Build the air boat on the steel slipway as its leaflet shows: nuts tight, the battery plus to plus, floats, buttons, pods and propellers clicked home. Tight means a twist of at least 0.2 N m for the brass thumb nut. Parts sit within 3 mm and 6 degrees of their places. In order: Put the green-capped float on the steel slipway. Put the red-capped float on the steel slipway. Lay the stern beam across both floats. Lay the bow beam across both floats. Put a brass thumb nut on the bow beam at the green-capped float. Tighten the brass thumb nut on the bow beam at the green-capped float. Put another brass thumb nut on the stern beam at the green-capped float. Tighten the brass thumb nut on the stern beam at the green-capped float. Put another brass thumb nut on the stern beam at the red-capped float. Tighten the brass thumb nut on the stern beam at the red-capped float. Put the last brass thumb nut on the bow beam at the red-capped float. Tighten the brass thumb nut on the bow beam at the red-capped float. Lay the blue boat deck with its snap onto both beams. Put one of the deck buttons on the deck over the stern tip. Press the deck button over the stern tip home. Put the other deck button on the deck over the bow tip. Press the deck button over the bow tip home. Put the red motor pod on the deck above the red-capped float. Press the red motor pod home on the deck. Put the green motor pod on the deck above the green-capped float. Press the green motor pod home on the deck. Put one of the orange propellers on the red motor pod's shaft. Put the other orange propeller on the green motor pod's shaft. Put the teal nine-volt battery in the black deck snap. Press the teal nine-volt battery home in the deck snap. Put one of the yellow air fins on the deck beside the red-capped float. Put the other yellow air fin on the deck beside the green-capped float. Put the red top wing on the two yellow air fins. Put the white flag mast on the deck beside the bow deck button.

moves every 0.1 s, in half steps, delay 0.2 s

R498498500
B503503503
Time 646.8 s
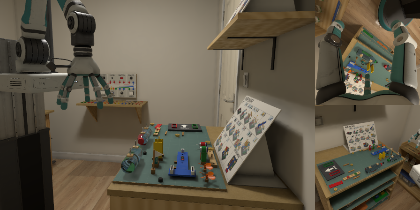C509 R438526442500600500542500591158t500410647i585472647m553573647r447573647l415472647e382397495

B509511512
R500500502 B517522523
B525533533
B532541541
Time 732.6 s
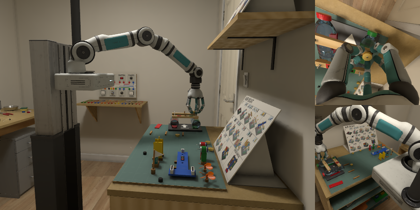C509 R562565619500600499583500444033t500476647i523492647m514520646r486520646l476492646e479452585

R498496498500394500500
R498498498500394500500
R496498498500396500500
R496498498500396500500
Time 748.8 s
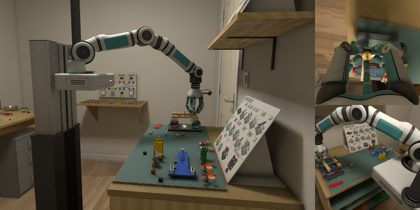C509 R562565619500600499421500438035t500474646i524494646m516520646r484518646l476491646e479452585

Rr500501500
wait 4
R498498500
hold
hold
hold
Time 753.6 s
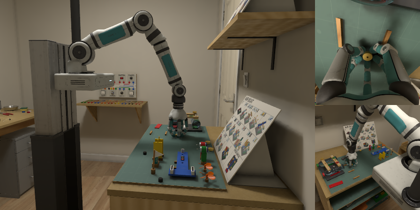C509 R529589565500600500565500424027t500479647i521493647m513518647r487517647l480494647e479438560

Rt500502499i498501499m498497499r502498499l503501499
Rt500505496i492502495m495493495r505493495l508502495
Rt500509494i486504491m491488491r508488491l514504491
R498496498t500512494i484505491m489486490r510486491l516505490
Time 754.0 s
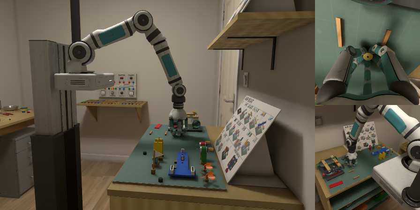C509 R529589565500600500565500424022t500482648i519494648m512516648r489516648l483495648e479437560

R498482498502492498500t500511494m490487491
R498464500502478498500r509488492
R500446502500454500500
R502434504500432500500
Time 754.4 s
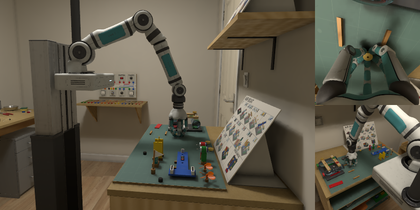C509 R529588565500600501567500426019t500483646i518495647m511515647r489514646l485495647e479436560

R507430507500420500500
R509434511500416502500
R514444516500414502500
R518454518500416500500
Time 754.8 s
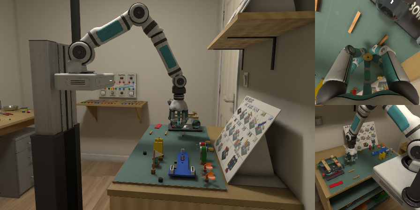C509 R530575566500600501593500463019t500483646i518495647m511515647r489514646l485495647e473427560

R522462520500416500500
R522470524500416500500
R522478524500416500500
R522482524500416500500i484503491r510489491
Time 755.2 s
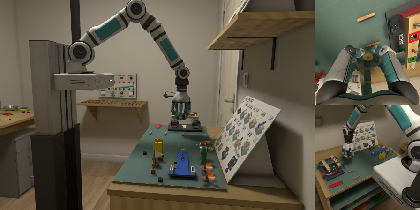C509 R534565570499600500596501526019t500483646i518495647m511515647r489514646l485495647e470423562

R523484525500416500500
R523488527500416500500
R523490525502414500500
R523490525502414500500
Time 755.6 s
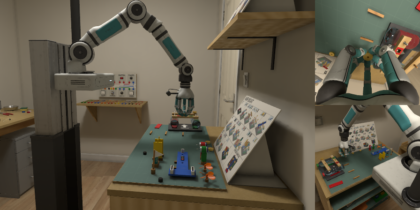C509 R540561576499600499562501579019t500483646i518494647m511515647r490514646l485495647e470424564

R523492525500416498500
R523494527500416498500
R523494527500416500500
R523496525500416500500
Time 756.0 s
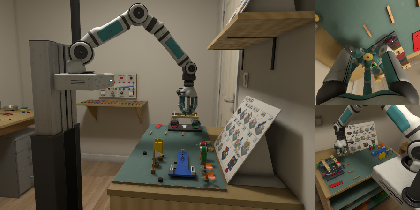C509 R546559582499600499502501600019t500483646i518494647m512515647r490514646l485495646e472427567

R523496525500416500500
R522496524502416500500i484505491m489488491r509489492
R522498524502414500500
R523496525500414498500
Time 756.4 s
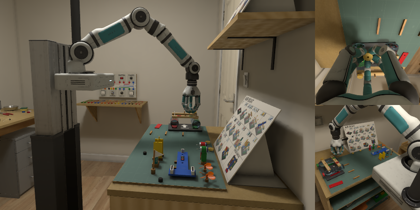C509 R552559588499600499442501582019t500483646i518494647m512515647r490514646l485495646e474432570

R523496527500416498500
R522498524500420500500
R516504518500434500500
R513508511502454500500
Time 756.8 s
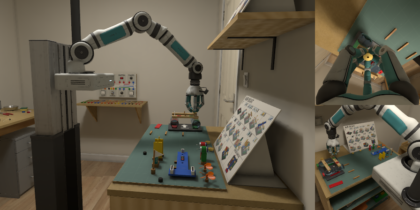C509 R557558594500600499405500530019t500483646i518494647m511515647r490514646l485495646e476436573

R506506505502476500500
R500500500
R496496500500500498500
hold
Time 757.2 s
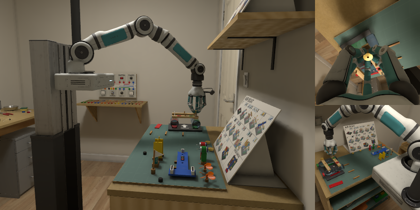C509 R561560597500600500400500494019t500483646i518494647m511515647r490514646l485495646e478441574

hold
R498502498502500500500
R500504500
R500506500502500500500
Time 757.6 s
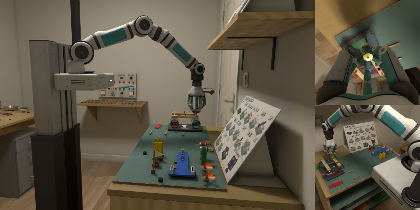C509 R560560597500600499400500494019t500483646i518494647m511515647r490514646l485495646e478440574

R498506500
R496504498
R496504498
R496504498
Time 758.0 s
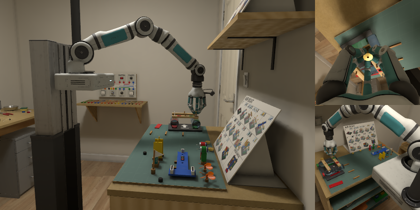C509 R561562597500600501400500494019t500483646i518494647m511515647r490514646l485495646e479442574

R498502498
hold
hold
hold
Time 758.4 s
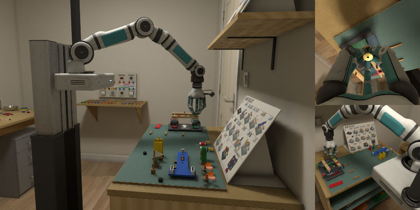C509 R561563597500600501400500494019t500483646i518494647m511515647r490514646l485495646e479442574

R496504498i483503491m488488491r509489493l515503491
R496510496498508500500
R496508496498544500500
R496502498500584500500
R496498498500602500500
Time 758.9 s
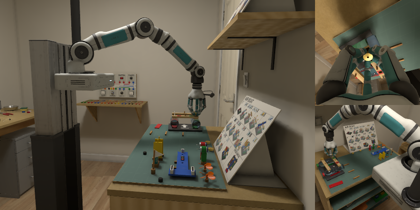C509 R561564597500600500400500496019t500483646i517494646m511515647r489514646l484495646e479443575

R496498498500604500500
R496498498500604500500
R496498498500606500500i484505491m490488491l516505491
R496498498500606500500
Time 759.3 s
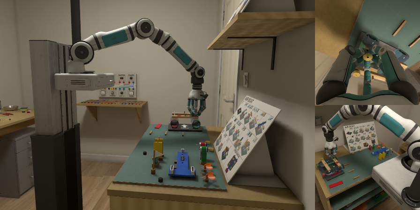C509 R561565597500600500421500561019t500483646i517494646m510515647r489514646l484494646e480443575

R496498500500606500500
R496498500500606500500
R496498500500604500500
R496498500500604500500
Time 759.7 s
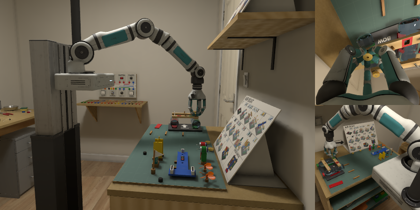C509 R561565597500600500489500599019t500483646i517494646m510515646r489514646l484495647e480443575

R496498500500606500500
R496498500500606500500
R496498500500606498500
R496498500500606498500
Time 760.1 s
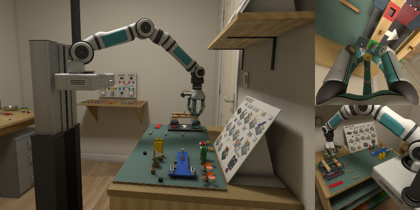C509 R561565597500600499563501578019t500483646i517494646m510515646r489514646l484495647e480443575

R498498500500604500500
R498498500502604500500
R498498500502606498500
R498498500500606498500
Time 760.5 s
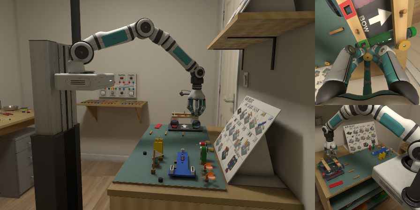C509 R560565597500600499600500510019t500483646i517494646m511515646r489514646l484495647e480443575

R498498500500604500500
R498498498500604500500
R498496498500606500500
R498496498500606498500
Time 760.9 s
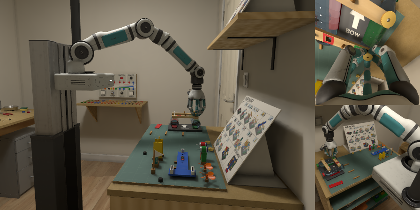C509 R560565597500600500577500436020t500483646i517494646m511515646r489514646l484495647e480443575

R498498498500606498500i484503491m490488492l516505491
R498498498500606500500
R498496498500604500500
R498496498500604498500
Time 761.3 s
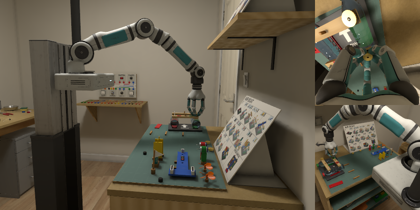C509 R560565597500600499508499400020t500483646i517494646m511515646r489514646l484495646e479443575

R496498498500606498500
R496496498500606500500
R496496498500578500500
R496498498500534500500
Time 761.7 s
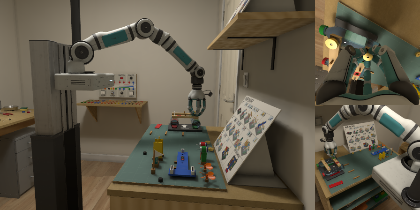C509 R560565597500600500435500424020t500483646i517494646m511515646r490514646l484495646e479443575

R496496498500508500500
hold
Rt500510495i485504492m490489493l515504492
Rt500505498i493502497m495495497r504495497l507502497
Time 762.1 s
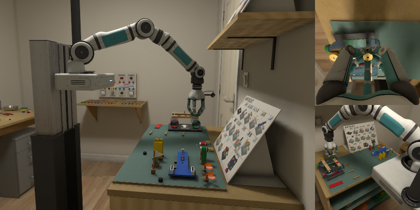C509 R560565597500600500412500452019t500483646i517494646m511515646r490514646l484495646e480443575

Rt500499500i499500500m500499500r500500501l500501500
Ri501500500m500501500r500501500l499500500
Rm500501499r500501499
R498500498500472500500t500500499i500500499m500501499r500501499l500500499
R498498498500430500500t500499499i501500499m501501499r499501499l499500499
R496498498500404500500t500495499i505498499m503504500r497504500l495499499
R496498498500396500500t500495500l493498499
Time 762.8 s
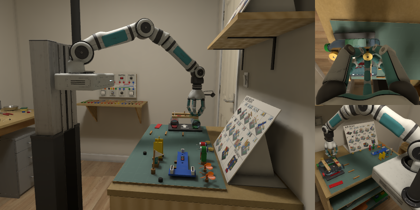C509 R560565597500600500417500445023t500481647i519493647m512516647r488516646l482494647e480444575

R498498498500394500500i503499500l495498500
R498496498502394500500
R498496498502394500500
R498498498500396500500
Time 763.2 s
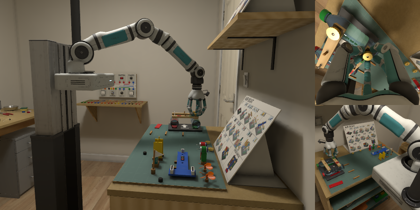C509 R560565597500600499477499403032t500476646i523492646m515520646r486519646l477493646e480443575

R498498498500396500500
R498498500500394500500
R498498498500394500500
R496498498500396500500
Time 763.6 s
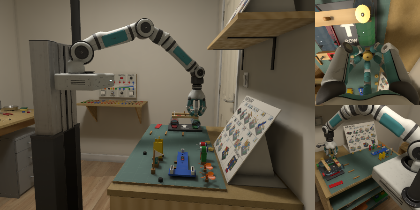C509 R560565597500600500553500415033t500476646i523492646m515520647r486520646l476492646e480443575

R496496498500396500500
R498496500500394500500
R498498500500394500500
R498498498500396500500
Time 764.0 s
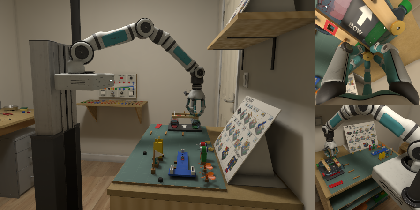C509 R560565597500600500598500479033t500476646i523492646m515520647r486520646l476492646e479443575

R496498498500396500500
R496498498500394500500
R498498498500394500500
R498498498500396500500
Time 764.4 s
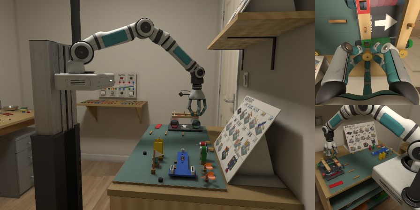C509 R560565597500600500584500555033t500476646i523492646m515520647r486520646l476492646e479443575

R498498498500396500500
R496496498500394500500
R496496498500394500500
R498498500500396500500
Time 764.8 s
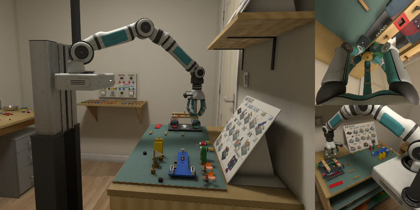C509 R560565597500600500519500598033t500476646i523492646m515520647r486520646l476492646e480443575

R498498500500396500500
R498498498500394500500
R498496498500394500500
R496498498500396500500
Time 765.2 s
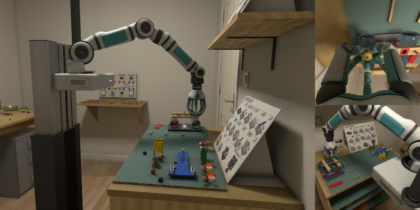C509 R560565597500600500444500583033t500476646i523492646m515520647r486520646l476492646e480443575

R496498498500396500500
R498498498500408500500
R498496500500446500500
hold
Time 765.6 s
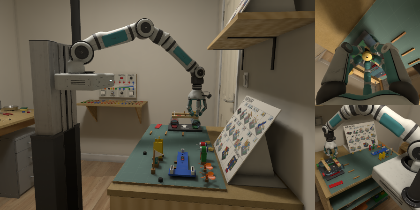C509 R560565597500600500402500518033t500476646i523492646m515520647r486520646l476492646e480443575

hold
R498498498
Rt500502500i499501500m498498500r501498500l502501500
R498500498t500504500i495502500m497496500r503496500l505502500
Ri496502500l505502500
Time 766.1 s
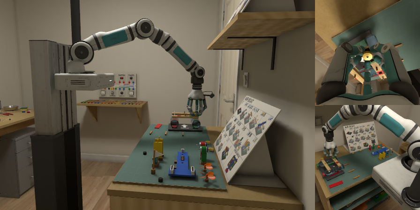C509 R560565597500600499400500494033t500476646i523492646m515520647r486520646l476492646e480444575

Rt500504500i496502500m497496500r503496500l504501500
R496498498500514498500t500504500i496502500m497496500r503496500l505501500
R496498498500552498500t500504500i496501500m497496500
R498498498500588500500t500502499i497501498m498497498r502497498l503501498
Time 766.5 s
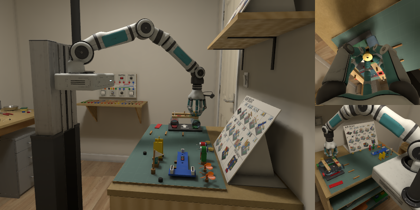C509 R560565597499600499400499494024t500480646i519494646m512516647r488516647l481494646e480444575

R498498498500602500500t500506496i491503494m494492494r506491494l509503494
R498498498500606500500t500511493i485505490m490487489r510486489l515505490
R496496498500606498500t500512493i484506490m489486489r511485489l517505490
R496496498500606498500i485505491m489487491r510486490l516504491
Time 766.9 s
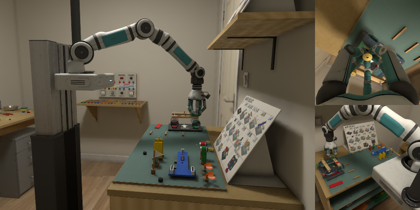C509 R560565597500600499412500548021t500481646i518494646m511514646r489515647l482495646e480444575

R496496498500604500500
R496496498500604500500
R496496498500606500500
R496494498500606500500
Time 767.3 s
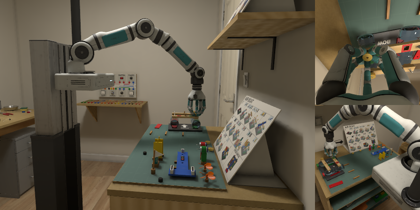C509 R560565597500600500473500596019t500482646i517495645m511513646r489514646l483495645e480444575

R496496498500606500500
R496496498500606500500
R496494498500604498500
R496496498500604498500
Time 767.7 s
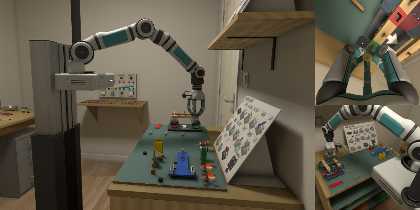C509 R561566597500600499550501587019t500482645i517495645m510514646r489514646l483495645e480444575

R496496498500606500500
R496494498500606500500
R496494500500606500500
R496496500500606500500
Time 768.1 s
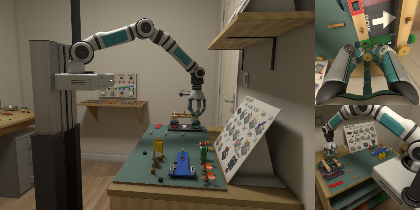C509 R561566597500600499597500525019t500482645i517495645m511514646r489514646l484495645e480444575

R496496500500604500500
R496494500500604498500
R496494500500606498500
R496494500500606500500
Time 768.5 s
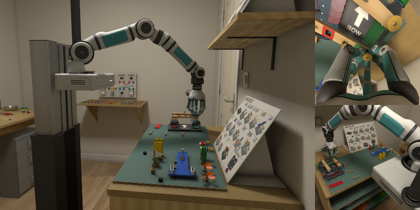C509 R561566597500600499586500449019t500482645i517495645m511514646r489514646l484495645e480444575

R496494500502604500500
R498494500500604498500
R498494500500606498500
R498494500500606500500i484503492m488487490r511487490l515504492
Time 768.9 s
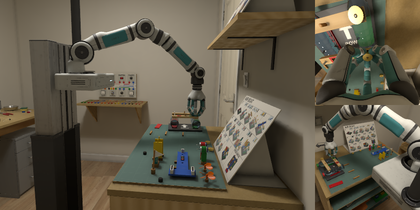C509 R560566597500600500524500403019t500482645i517495645m511514646r490514646l484495645e480444575

R498494498500606500500
R498494498500606498500
R498494498500602498500
R498494498500570500500
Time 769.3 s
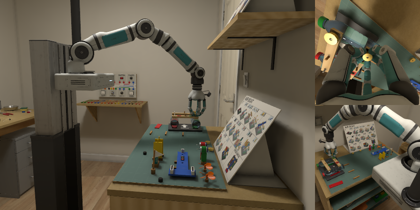C509 R560566597499600499447499415019t500482645i517494646m511514646r490514646l484495646e480444575

R498496498500528500500
hold
hold
hold
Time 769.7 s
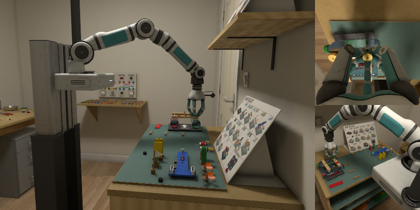C509 R560566597500600499412499452019t500482645i517494646m510514646r490514646l484495646e480444575

hold
R498494498
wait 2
Rt500507497i491503495m493492495r506492495l509502495
Rt500501499i498501499m499499499r501498499l502500499
R498494498t500499500i501500500m500501500r500501500l499500500
R498494498500494500500m500501500
R498496498500456500500t500499500i501499500m500500499r500500499
R498496498500416500500m501500499r500500499l500500499
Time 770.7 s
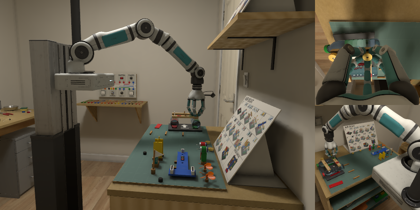C509 R560565597500600499413500451023t500480646i518494646m511515647r489516647l482494646e480444575

R496498498500398500500t500497499i503499499m502502499r499502499l498499499
R496498498502396500500t500498500i503499500m502502500l497499500
R496498498502394500500t500499500r499502500l498500500
R498498498500394500500t500499501m502502501r498502501l498500501
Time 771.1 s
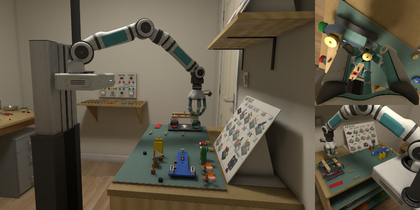C509 R560565597500600499457499410026t500478645i520493646m512516646r488517646l480493646e480443575

R498498500500396500500t500499501i502500501m501502501
R496498500500396500500t500498501r499502501l498499501
R496498498500394500500
R498498498500394500500
